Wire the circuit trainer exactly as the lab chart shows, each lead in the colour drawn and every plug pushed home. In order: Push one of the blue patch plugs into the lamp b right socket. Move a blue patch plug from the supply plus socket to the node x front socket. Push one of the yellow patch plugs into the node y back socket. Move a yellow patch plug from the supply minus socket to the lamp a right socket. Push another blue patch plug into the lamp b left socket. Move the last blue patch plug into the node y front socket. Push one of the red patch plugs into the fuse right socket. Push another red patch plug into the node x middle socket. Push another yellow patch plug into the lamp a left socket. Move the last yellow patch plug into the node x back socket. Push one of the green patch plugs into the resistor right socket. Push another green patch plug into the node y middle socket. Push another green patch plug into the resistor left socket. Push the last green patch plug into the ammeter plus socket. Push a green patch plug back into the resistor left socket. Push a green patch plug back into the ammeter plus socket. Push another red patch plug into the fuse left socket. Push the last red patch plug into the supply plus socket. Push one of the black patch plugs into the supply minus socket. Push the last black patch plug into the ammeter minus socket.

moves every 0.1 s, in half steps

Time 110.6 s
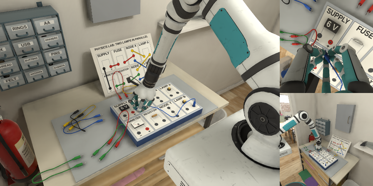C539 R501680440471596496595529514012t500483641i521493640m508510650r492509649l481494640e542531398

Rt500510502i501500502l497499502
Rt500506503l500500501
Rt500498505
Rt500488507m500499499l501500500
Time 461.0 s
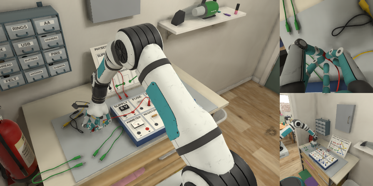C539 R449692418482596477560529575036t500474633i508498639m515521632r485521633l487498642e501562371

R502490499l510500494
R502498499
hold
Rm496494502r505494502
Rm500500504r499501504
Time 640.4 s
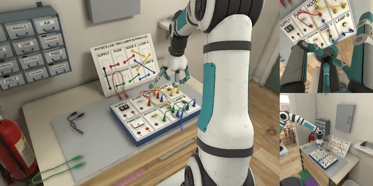C539 R540643443500600500566500425036t500474632i608465633m515521632r485521632l397466638e542532353

Ri484505512l517506510
Ri483506510l518506509
Ri482506509l518506508
Ri482506508l519506507
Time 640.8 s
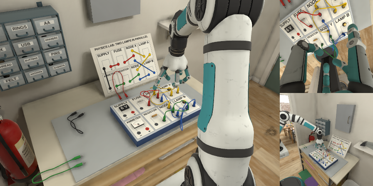C539 R540643443500600500566500425036t500474632i587472647m515521632r485521632l417473649e542532353

Ri481506507l519506505
Ri481506505l519506504
Rl515505502
Ri490503502l512504501
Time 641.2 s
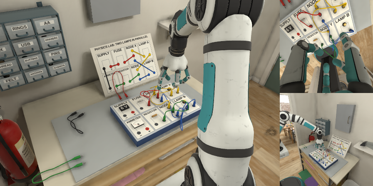C539 R540643443500600500566500425035t500475633i566479655m515521632r485521632l439480655e542532353

Ri491503501l509503500
R497498497500498500500l507502499
R475498484500488500500l506502499
R450498470501474498500i496501499l506502499
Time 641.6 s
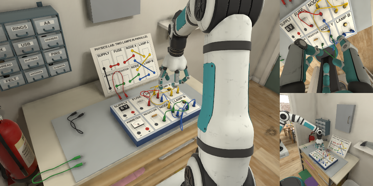C539 R539643443500600500567500426036t500474632i558481655m515521632r485521632l448483654e541532353

R428498456501456496500i496501499l506502498
R415498449501442496500i496501499l506502498
R413498449501434496500i494502499l506502498
R416498451499432496500i494502499l506502498
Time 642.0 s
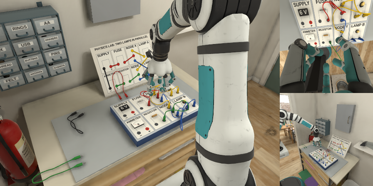C539 R521643433503600502591498459036t500474632i552483654m515521632r485521632l456486652e536528346

R421498453499430496500i494502499l506502498
R426498456499430496500i494502498l506502497
R430498457496430495500i494502498l505502497
R433498460496430495500i495502498l505502497
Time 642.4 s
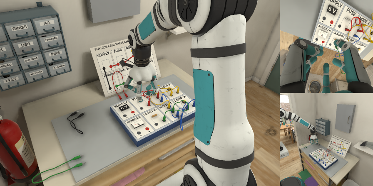C539 R504643423506600503599493510036t500474632i544486652m515521632r485521632l463488649e531526340

R435500460496430495500i495502498l504501498
R437500461496430495500i495502497
R438498463496430495500i495502497
R440498465494430493500i495501497
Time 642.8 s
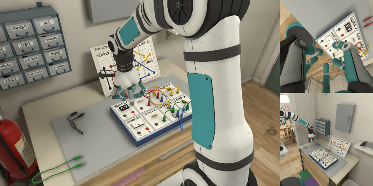C539 R490643415509599505580490559036t500474632i538488649m515521632r485521632l467489647e526526337

R440498465494430493500i495501497
R441498467494430493500
R442498464494430493500
R442498464492432492500
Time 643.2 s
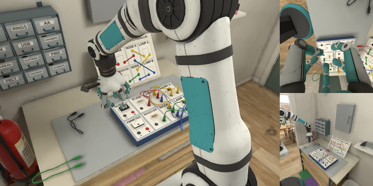C539 R477643408512599506539489592036t500474632i533489646m515521632r485521632l467489647e522526335

R443498466492432492500
R443500466492430492500
R443498466492430492500
R442500464492430492500
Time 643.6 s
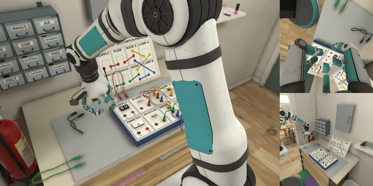C539 R464643401516598507488494599036t500474632i533489646m515521632r485521632l467489647e516528334

R442500464490432492500
R442504464489432491500
R441510467489430491500
R443520466489430491500
